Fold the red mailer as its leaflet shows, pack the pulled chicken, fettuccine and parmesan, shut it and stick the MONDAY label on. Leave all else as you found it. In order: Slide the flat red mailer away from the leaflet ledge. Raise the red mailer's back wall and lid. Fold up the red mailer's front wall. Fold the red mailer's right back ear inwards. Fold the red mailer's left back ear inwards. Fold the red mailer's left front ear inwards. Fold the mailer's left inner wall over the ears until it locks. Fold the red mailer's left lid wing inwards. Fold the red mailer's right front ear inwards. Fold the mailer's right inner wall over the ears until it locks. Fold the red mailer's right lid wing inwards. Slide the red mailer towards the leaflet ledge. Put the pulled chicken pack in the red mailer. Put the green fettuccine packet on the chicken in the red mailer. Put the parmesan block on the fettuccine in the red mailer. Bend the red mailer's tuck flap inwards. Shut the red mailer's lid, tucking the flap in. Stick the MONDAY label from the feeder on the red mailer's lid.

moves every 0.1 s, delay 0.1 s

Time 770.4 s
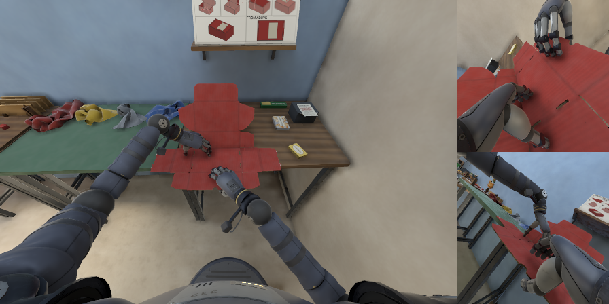C549 R487639330461579548451438561057t515511624i521582626m504583625r488584621l473586609e571636237 L463637367501598519400501499094t514508624i521398625m504399625r487399622l472399604e406605292 E501549

hold
Li501509502
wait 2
Li501510503
R499501503
Rt499501501
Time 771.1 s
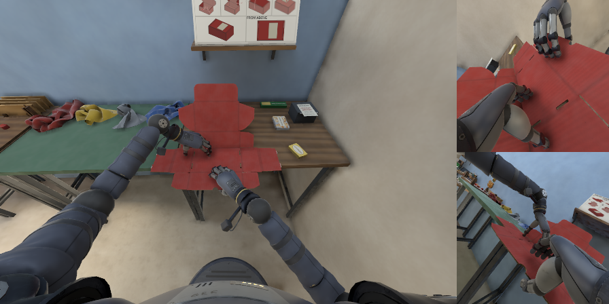C549 R487639330461579548451438561057t515510624i521582626m504583625r488584621l473586609e571636237 L463637368501598519400501499093t515508624i521398625m504399625r487399622l472399604e406605292 E501549

R499501503 Lt507492502
hold
Lt507491502i501510502
hold
R499496503
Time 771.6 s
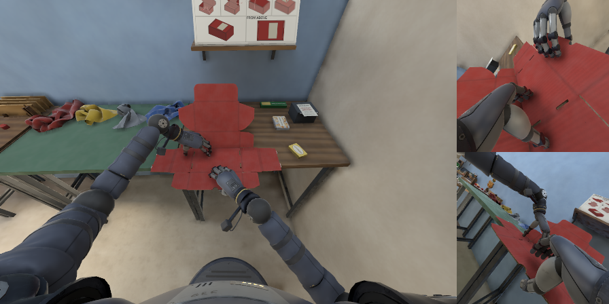C549 R487639330461579548451438561058t515510625i521582626m504583625r488584621l473586609e571636237 L463637368501598519400501499093t515508624i521399625m504399625r487399622l472399604e406605292 E501549

R499488502t500502499
R499480504t500503499 Li502511502
R499475507
R500473512 Lt507490502
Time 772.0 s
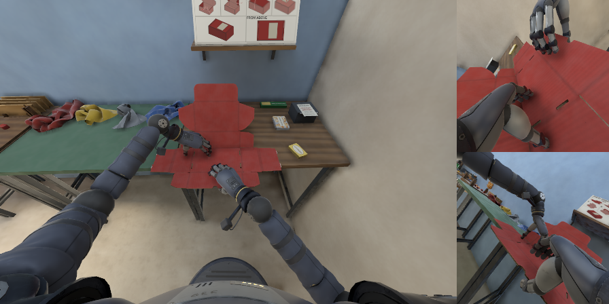C549 R487631330461579548451438561058t515509624i521582626m504583625r488584621l473586609e570636240 L463637368501598519400501499093t515508624i521399625m504399625r487399622l472399604e406605292 E501549

R499473516 Li501511502
R499475521t499504500e504495536
R499478525e506492539 L497520500i501512502
R500484528t499506500e502492535
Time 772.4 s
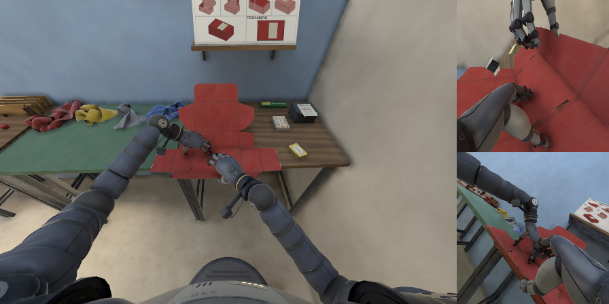C549 R487621336461578548451438561060t516508624i521582626m504583625r488584621l473586609e571634253 L463637368501598519400501499094t515508624i521398625m504399625r487399622l472399604e406605292 E501549

R499489531t498507500e498493530
R499494533
R499499534t497508500 Lt507489502i501513502
R499506532
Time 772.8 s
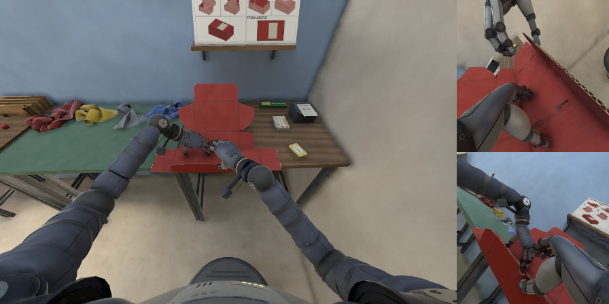C549 R487617348461579548451438562059t517508624i521582626m504583625r488584621l473586609e570631265 L463637368501598519400501499094t515508624i521399625m504399625r487399622l472399604e406605293 E501549

R499511528t496508500
R499516522t496508499
R499518516 Li501513503
R499519511 Lt507488503i500514503
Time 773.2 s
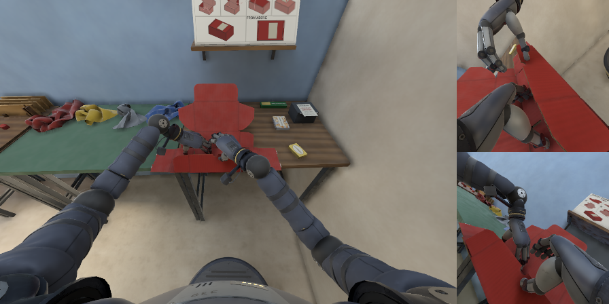C549 R487621357461579548451438562054t514513624i521582626m504583625r488584621l473586609e570629269 L463637368501598519400501499094t515508624i521398625m504399625r487399622l472399604e406605293 E501549

R499519507t498503500
R499518505
R499518505t499499501 Li501514503
R498517506t500497501
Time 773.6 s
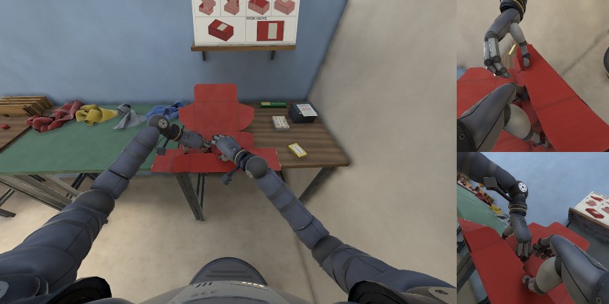C549 R487623359460578548451438561050t513518624i521582626m504583625r488584621l473586609e570629269 L462638368501598519400502499093t514508624i520399625m504399625r487399622l472399604e406605293 E501549

Rt500494501 Li502514503
Rt501492501
Rt501491501
Rt502489501 Lt508489502
R498518506t502488501 Li502514502
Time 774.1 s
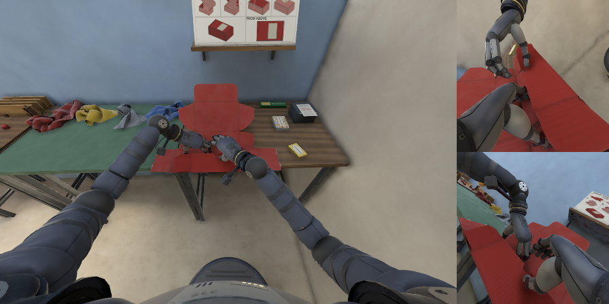C549 R487623359461578548451438561050t513518624i521582626m504583625r488584621l473586609e570629269 L462637368501598519400502499093t514508624i520399626m504399625r487399622l472399604e406605293 E501549

R498520506t502487501 Lt509489502
R498522506t503485501
R498523506t503484501 Li503515502
R498523505t503482501 Lt509488502
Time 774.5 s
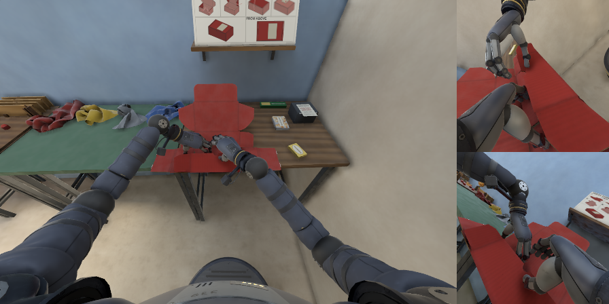C549 R487624359461578549451437561049t514519624i521582626m504583625r488584621l473586609e570629269 L462637368501598520400502499094t514508624i520399625m504399625r487399622l472399604e406606293 E501549

R497524505t504480501
Rt504478501 Li503515503
R498522506t503477500 Lt509487503
R498523506t502477499
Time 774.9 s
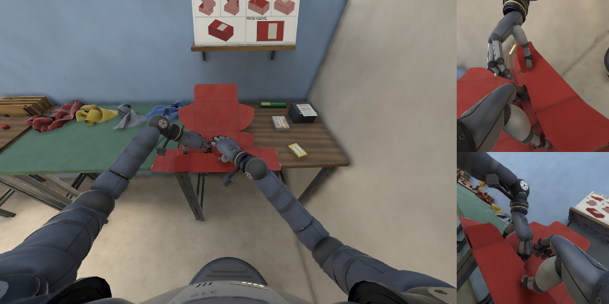C549 R487625359461578548451437561053t517515625i521582626m504583625r488584621l473586609e570630268 L462637368501598520400502499094t514508624i521399625m504399625r487399622l472399604e406605293 E501549

R498524506t500478499 Lt509487503
Rt498479499 Lt509487503
R499524506t496480498
R499524507t495482498 Lt510487503
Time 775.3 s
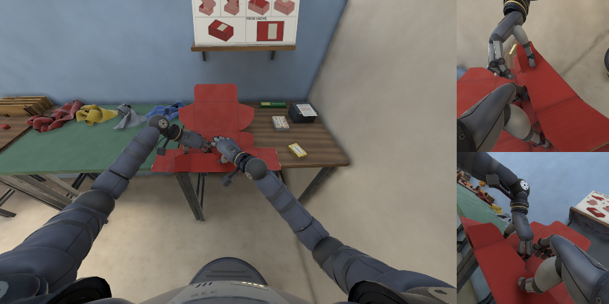C549 R486625358460578548451438561059t521508625i521582626m504583625r488584621l473586609e570630269 L462637368501598520400502499093t514508624i521399625m504399625r487399622l472399604e406606293 E501549

Rt493484498
Rt491487498 L498520501t510487502i503516503
R500522508t490490499 Lt510488502
Rt489494499
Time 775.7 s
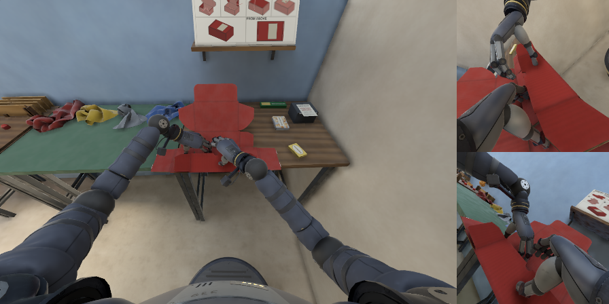C549 R486625358460579547451439562064t521503624i521582626m504583625r488584621l473586609e570630269 L463637369501598520400502499093t515508624i521399625m504399625r487399622l472399604e406605294 E501549

Rt488496499
Rt487498499
Rt486500499
Rt486501499
R499504506499500500500t485503499
